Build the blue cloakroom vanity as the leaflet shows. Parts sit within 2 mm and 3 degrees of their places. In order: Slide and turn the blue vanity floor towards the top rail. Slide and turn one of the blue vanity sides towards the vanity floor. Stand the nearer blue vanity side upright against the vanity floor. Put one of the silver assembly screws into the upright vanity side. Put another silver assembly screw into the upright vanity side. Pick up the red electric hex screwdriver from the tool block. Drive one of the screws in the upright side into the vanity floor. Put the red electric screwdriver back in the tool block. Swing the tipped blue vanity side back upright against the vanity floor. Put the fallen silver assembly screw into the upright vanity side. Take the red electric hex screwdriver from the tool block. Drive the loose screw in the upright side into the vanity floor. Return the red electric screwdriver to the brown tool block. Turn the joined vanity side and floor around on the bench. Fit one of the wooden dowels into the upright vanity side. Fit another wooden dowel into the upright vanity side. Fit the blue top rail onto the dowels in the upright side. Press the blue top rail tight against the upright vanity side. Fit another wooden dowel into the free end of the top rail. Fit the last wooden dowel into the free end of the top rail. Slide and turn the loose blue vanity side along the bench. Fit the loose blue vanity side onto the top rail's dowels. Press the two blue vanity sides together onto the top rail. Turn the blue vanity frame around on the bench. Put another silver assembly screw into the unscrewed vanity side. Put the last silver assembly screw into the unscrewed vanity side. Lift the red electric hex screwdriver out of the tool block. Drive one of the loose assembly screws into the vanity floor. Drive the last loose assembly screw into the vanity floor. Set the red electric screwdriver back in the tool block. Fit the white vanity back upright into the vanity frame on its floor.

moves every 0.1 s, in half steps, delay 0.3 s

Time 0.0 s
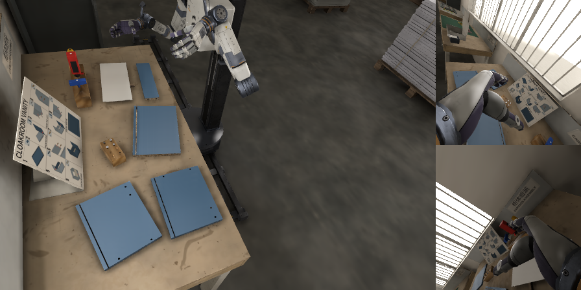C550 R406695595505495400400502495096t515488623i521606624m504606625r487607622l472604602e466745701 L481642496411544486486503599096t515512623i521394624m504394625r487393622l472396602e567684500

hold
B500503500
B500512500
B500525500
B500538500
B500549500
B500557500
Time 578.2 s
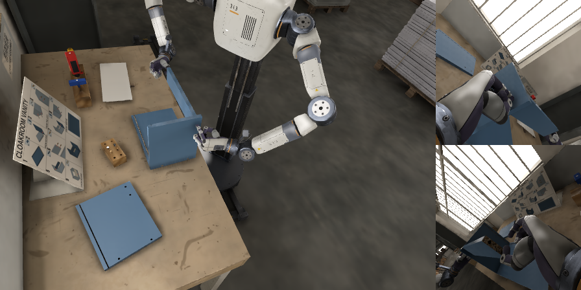C550 R467701516550512414415490449012t517528607i518566608m506544572r490540565l479539559e440635608 L514696436434494575575499566000t521456580i517453624m506456575r490460566l477461560e623648427

R460524445520484532500t500501500i500499500
R461524439520484532500
R462524432520486532500
R463524426522488531500
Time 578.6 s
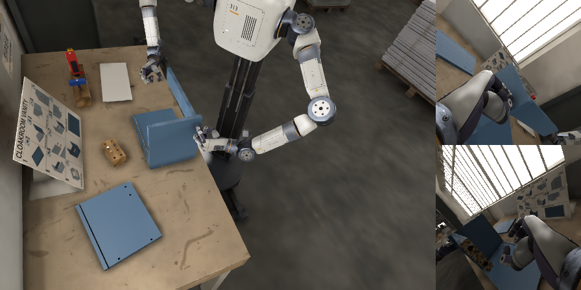C550 R459707507556534424426479436012t517528606i517566608m506543574r490540566l478539560e438634605 L514696436434494575575499566000t521456580i517452624m506456575r490460566l477461560e623648427

R465526423525490532500
R467526419525490532500
R467526414525490532500
R466528413525490532500
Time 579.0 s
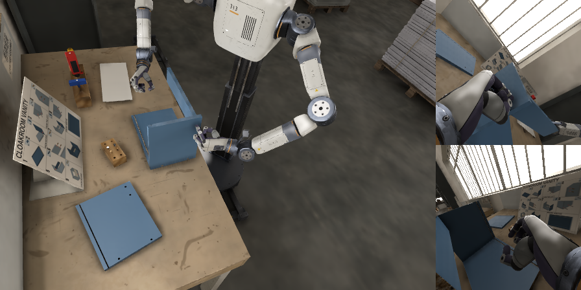C550 R451713493553556436438474426011t517529606i517565608m506543574r490540566l478539560e437640601 L514696436434494575575499566000t521456580i517452624m506456575r490460566l477461560e623648427

R469530411525490529500
R471530409524488530500
R470528408522486531500
R470528408522486531500
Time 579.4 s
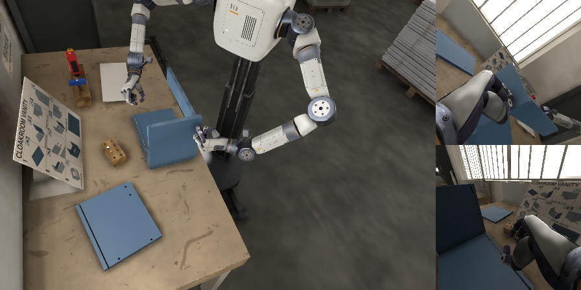C550 R444719477543576451449476417011t517529606i517565608m506543574r490540566l478539560e435649589 L514696436434494575575499566000t521456580i517452624m506456575r490460566l477461560e623648427

R471530409520486532500e493518396
R473530413520484532500e501520397
R474532415519482533500e506516394
R475532416518482531500e510510392
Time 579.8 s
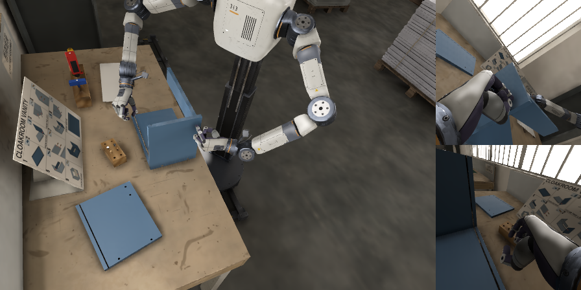C550 R438726459530590468462481410011t517529606i517565608m506543574r490540566l478539560e431651568 L514696436434494575575499566000t521456580i517452624m506456575r490460566l477461560e623648427

R476534418516482533500e519506391
R479528426514484529500
R482522442511488524500
R489514467507492515500
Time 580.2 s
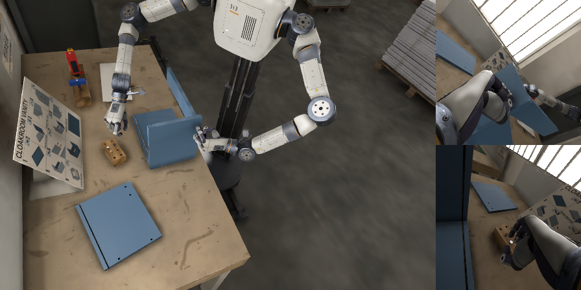C550 R432733443513598483477486404011t517529606i517565608m506543574r490540566l478539560e433654546 L514696436434494575575499566000t521456580i517452624m506456575r490460566l477461560e623648427

R494506487503496508500
R498500497
hold
hold
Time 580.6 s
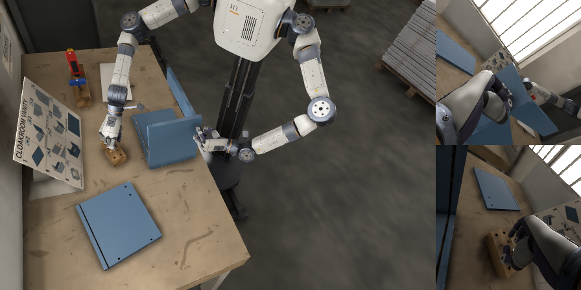C550 R429737433500600491487491401011t517529606i517565608m506543574r490540566l478539560e436654535 L514697435434494575575499566000t521456580i517452624m506456575r490460566l477461560e623648427

R500516500
R500530500
R501536502
R498528501
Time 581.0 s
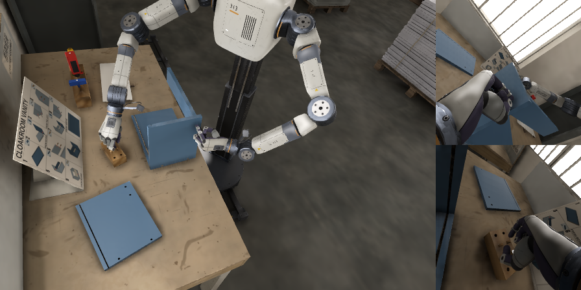C550 R429737433499600490487490401011t517529606i517565608m506543574r490540566l478539560e436654534 L514696436434494575575499566000t521456580i517452624m506456575r490460566l477461560e623648427

R498526501
R500524500
hold
R500506500
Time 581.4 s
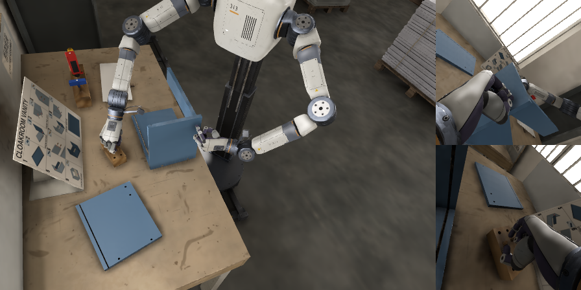C550 R429744433499600490487490401011t517529606i517565608m506543574r490540566l478539560e439657532 L514696436434494575575499566000t521456580i517452624m506456575r490460566l477461560e623648427

hold
hold
Rt500503501i500495500 L499500498
hold
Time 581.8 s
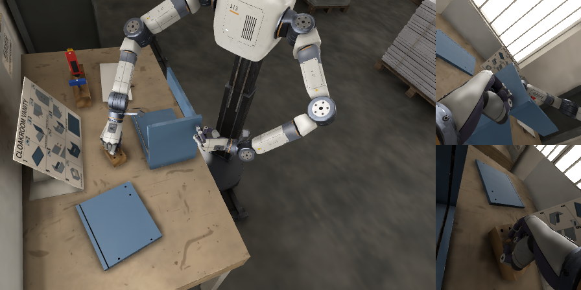C550 R429746433499600490487490401010t517529605i517565608m506543574r490540566l478539560e440658531 L514696436434494575575499566000t521456580i517452624m506456575r490460566l477461560e623648427

Rt500503501i501495500
Rt500503501i501494500
hold
Rt500502501i500494500
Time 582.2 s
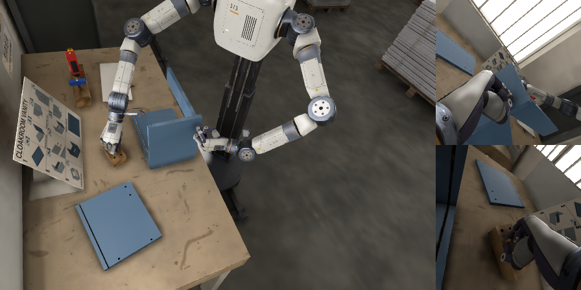C550 R429746433499600490487490401005t517532606i518561608m506543574r490540566l478539560e440658531 L514696436434494575575499566000t521456580i517452624m506456575r490460566l477461560e623648427

Rt500502500i500494499
Rt500503500i500497499
Rt501503498i501495497r500500499
Rt502515491i503485489m500500498r500500497l501500498
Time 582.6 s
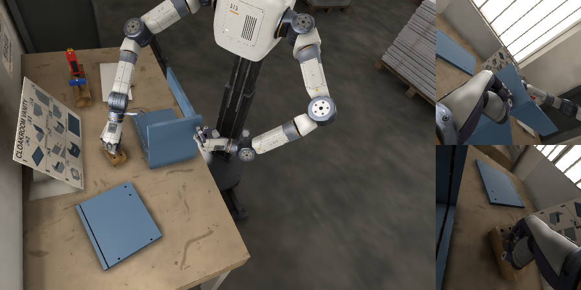C550 R428746433499600490487490401000t517535606i519555609m506543574r490540566l478539560e440658531 L514696436434494575575499566000t521456580i517452624m506456575r490460566l477461560e623648427

Rt504524483i506476480m500500497
Rt504526481i506474477m500500497r500500497l501500497
Rt505527480i507473476m500500497r500500497
Rm500500497r500500497l501500497
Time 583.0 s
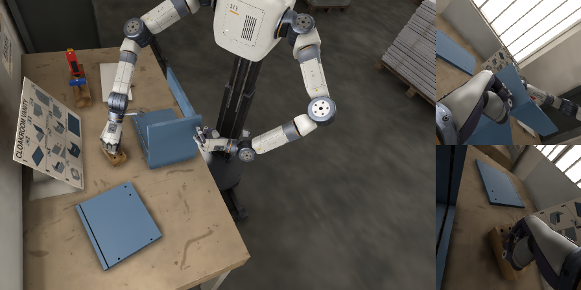C550 R428746433499600490487490401000t517536605i519554608m506543572r490540564l479539558e440658531 L514696436434494575575499566000t521456580i517452624m506456575r490460566l477461560e623648427

Rm500500497r500500497
Ri507472475m500500497r500500497l500500498
Rm500500497r500501497l500500498
hold
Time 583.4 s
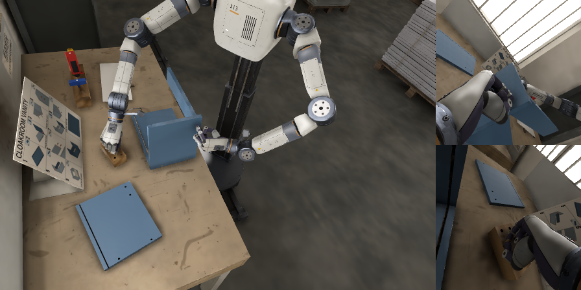C550 R428746433499600490487490401000t517537605i519554608m506543568r490540561l479539555e440658531 L514696436434494575575499566000t521456580i517452624m506456575r490460566l477461560e623648427

Rm500500497r500501498l500501498
hold
hold
R500494500m500501499r499501499l500501499
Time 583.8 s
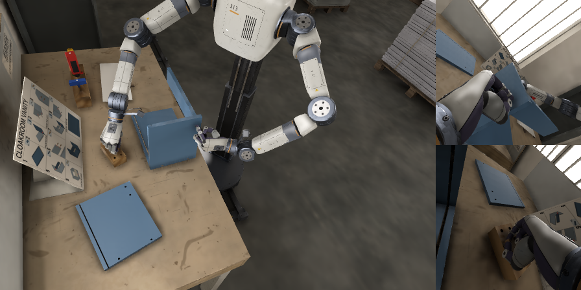C550 R428746433499600490487490401000t518537605i519554608m506544565r490541558l479539553e440658531 L514696436434494575575499566000t521456580i517452624m506456575r490460566l477461560e623648427

R500484500
R500468500t504525481i507473476m500501499r500501499l500501499
R501458502t503521485i506476480m500501498r500501499l500501499
R504450510498502497500t502518488i505479484r500501498l500501498
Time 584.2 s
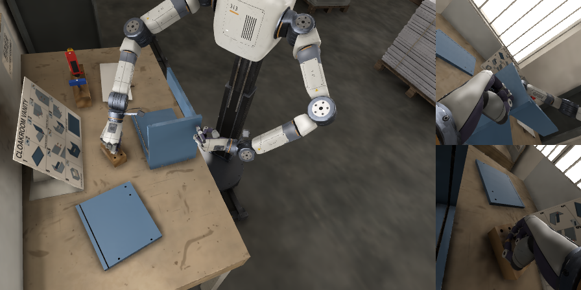C550 R429745433499600490487490401000t518538606i519554609m506544563r490542556l478541551e439657532 L514696435434494575575499566000t521456580i517452624m506456575r490460566l477461560e623648427

R511452524496504493500t502514492i504482488m500501498
R521464555489508486500t502512493i504484489m500501500r500502499l500501500
R534476583483512477500m500500501r500501500l500500501
R537484600479514471500t502514491i504484488r500501501
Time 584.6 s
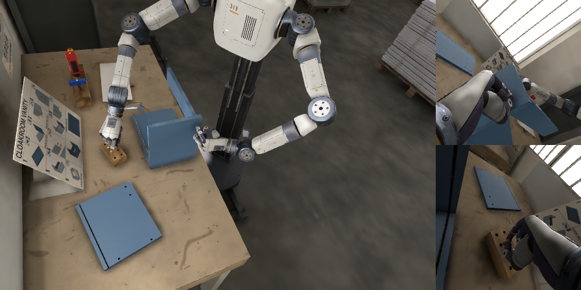C550 R429736435501599489486489402000t518537606i519554609m506545561r490542555l478542549e435654538 L514696435434494575575499566000t521456580i517452624m506456575r490460566l477461560e623648427

R536484598480514468500t502518489i504481485
R530486592481514467500t503520487i505479483r500500501
R526486585483514466500t503523484i506477480m500500501
R523488580485514465500t504525481i507475476
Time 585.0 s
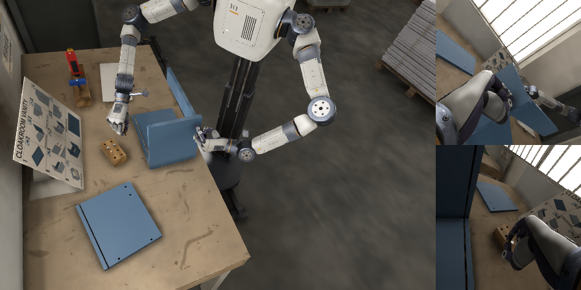C550 R437731452516596476474480405000t518536606i519553609m506545562r490544555l477542550e433656561 L514696436434494575575499566000t521456580i517452624m506456575r490460566l477461560e623648427

R520488577486512464500t504528479i507473474l501500500
R518488574486512464500
R514490571487514465500
R515492569489514464500t504525480i507474475e498468542
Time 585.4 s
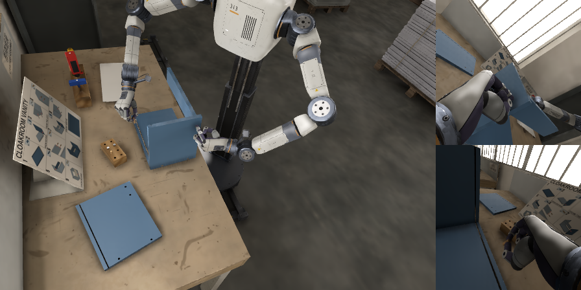C550 R443728468535586463460478411000t518537606i519554609m506545563r490544556l478542550e433652579 L514696435434494575575499566000t521456580i517452624m506456575r490460566l477461560e623648427

R513490565489512464500t503522484i506476479m500500499r499500499e495464534
R515490564489512464500t503518488i505479483m500501498r499501498l500501499
R515490564488514463500t502514491i504483487
R515490561489514464500t502512492i504485488r500500499
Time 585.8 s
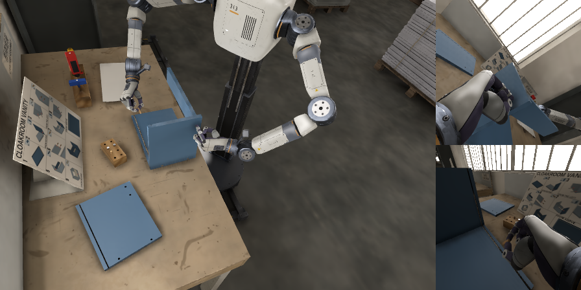C550 R446725482550572452447482417000t517537606i519554609m506545562r490544556l478542550e433644588 L514696436434494575575499566000t521456580i517452624m506456575r490460566l477461560e623648427

R515490561489514464500m500499501l500499501
R517488560489514464500
R520488561489516464500t502515492i504484488r500500501
R522484562489518467500t501513493i503485490m500500501
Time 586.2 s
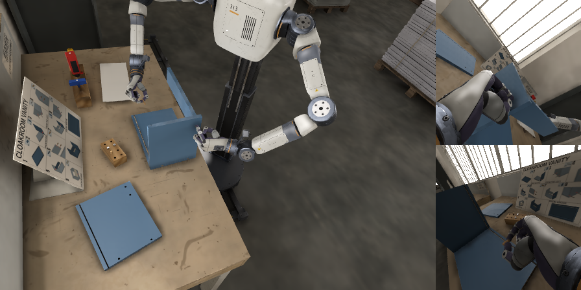C550 R449722494560554441435490424000t518536606i519553608m506546561r490544554l478543550e433639593 L514696436434494575575499566000t521456580i517452624m506456575r490460566l477461560e623648427

R526480564485518469500t502515492i504484488
R532474565485520472500t501513493i503485489l501500500
R539470565483522473500t502516491i504483487
R543464565479524478500t503519488i505481484
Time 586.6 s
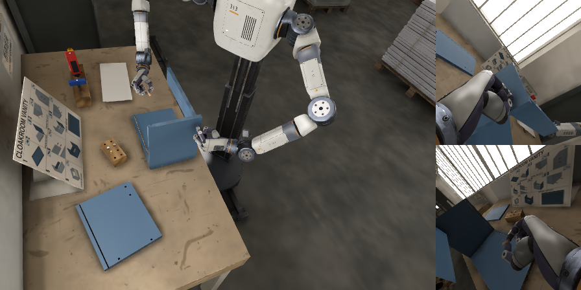C550 R454718506563534430425500433000t518536606i519553609m506545562r490544555l477542551e434636598 L514696435434494575575499566000t521456580i517452624m506456575r490460566l477461560e623648427

R550462563478526483500t503522485i505478481
R554456558475526490500t503525483i506476479
R554456548474524493500t504527480i507475475
R547466525479518497500t504528479i507474474
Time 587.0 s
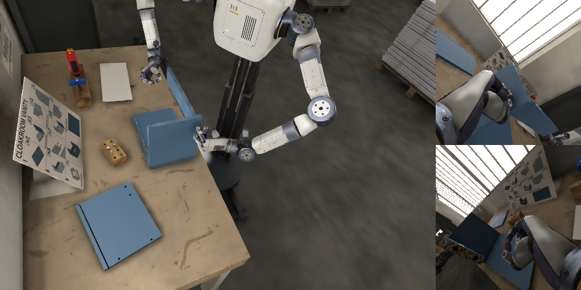C550 R462711519554514417416504446000t518536606i519553608m506545562r490544555l478542551e436634602 L514696436434494575575499566000t521456580i517452624m506456575r490460566l477461560e623648427

R537478498487510499500
R524490482493504500500t504526480i507474475
R515496479t504522484i506476479m500500499r500500499
R508500486t503518488i505479483m500501498r500501498l500501499
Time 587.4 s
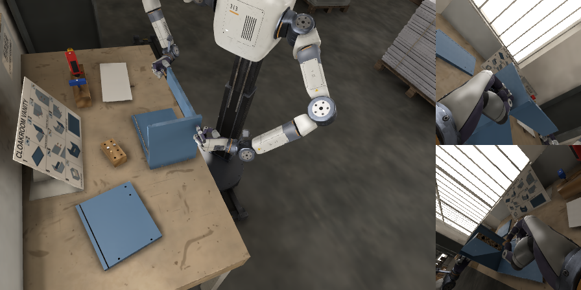C550 R471703524542501409409500458000t517537606i519554609m507545562r490544555l478542551e439639604 L514696436434494575575499566000t521456580i517452624m506456575r490460566l477461560e623648427

Rt502514491i504483487
Rt502513493i504485489r500500499
Rm500499501r500500501l501499501
hold
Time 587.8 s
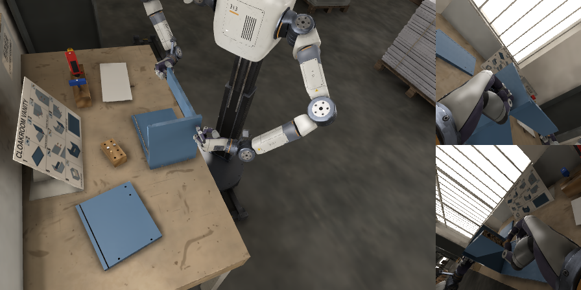C550 R473702521542500409409500458000t517536606i519553609m507546561r490544554l477543550e439641604 L514696435434494575575499566000t521456580i517452624m506456575r490460566l477461560e623648427

R499502498496500498500
R500504496490502495500
R500506493483504492500
R500506493482504490500
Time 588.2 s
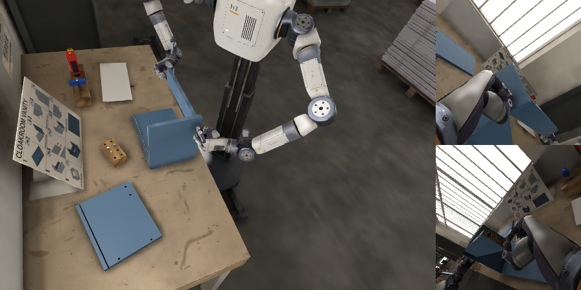C550 R473702521542499409409500458000t517536606i519553609m507545561r490544555l478542550e439641604 L514696436434494575575499566000t521456580i517452624m506456575r490460566l477461560e623648427

R500506496486502492500
hold
hold
hold
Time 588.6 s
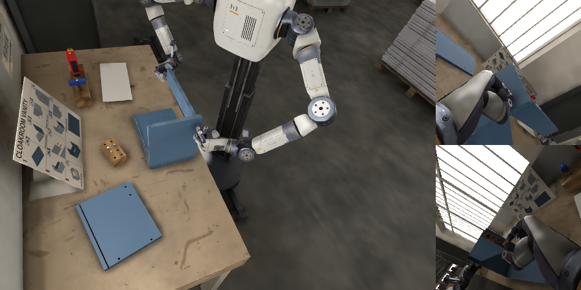C550 R473703520540486409408500460000t517536606i519553609m507545562r490544555l478542551e442648603 L514696436434494575575499566000t521456580i517452624m506456575r490460566l477461560e623648427

R500500500
hold
R501500497 L497502502500502500500
R501500494 L495502503
R503500493 L495502503
L497500502
R502500496
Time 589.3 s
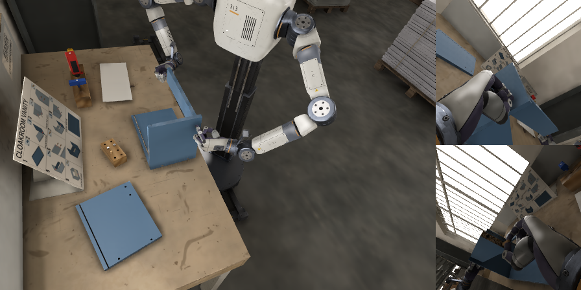C550 R473703520540486409408500460000t517536606i519553609m507545562r490544555l478542551e442648603 L513697436434494575575499566000t521456580i517452624m506456575r490460566l477461560e622648427

R503498493 L499500503
R503498493 L499500503
R502498496
R501498497
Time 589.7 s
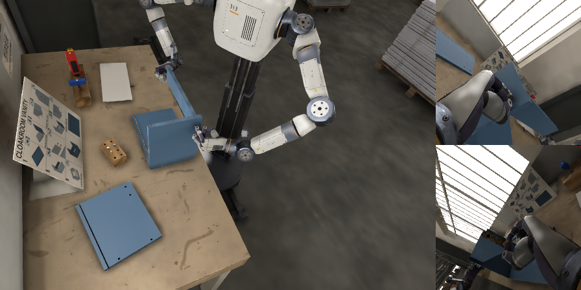C550 R473703519540486409408500460000t517536606i519553609m507545562r490544555l478542551e443649603 L513697436434494575575499566000t521456580i517452624m506456575r490460566l477461560e622648427

Rt502515491i504484487m500500501r500499500 L499500503
Rt502518489i504482485
R499500498t503521486i505479482
Rt504523484i506477479
R500502500t504526482i506475477 Li500501500
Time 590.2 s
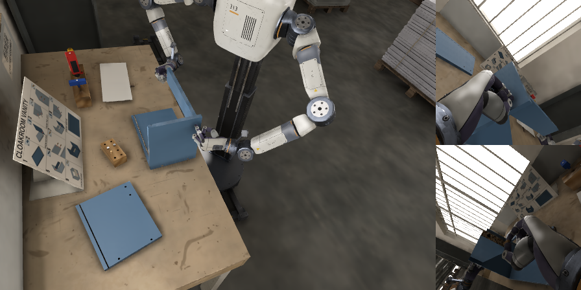C550 R474703518540486409408500460000t517536606i519553609m507545562r490543555l478542551e443649603 L513697436434494575575499566000t521456580i517452624m506456575r490460566l477461560e622648427

R502502499t504528479i507474474
R503502501 Li500501500
R504502500500500500500 L498500501i500499500
R504500500
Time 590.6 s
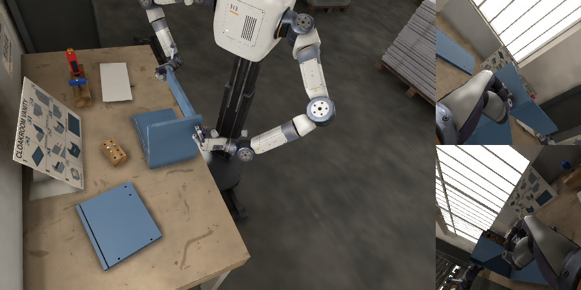C550 R474703518540486409408500460000t517536606i519553609m507545562r490543555l478542551e443649603 L513697437434494575575499566000t521456580i517453624m506456575r490460566l477461560e622648427

R503498501 Li500501500
Li500498501
R500498500
R499498498t504524482i507474476 Li499500500
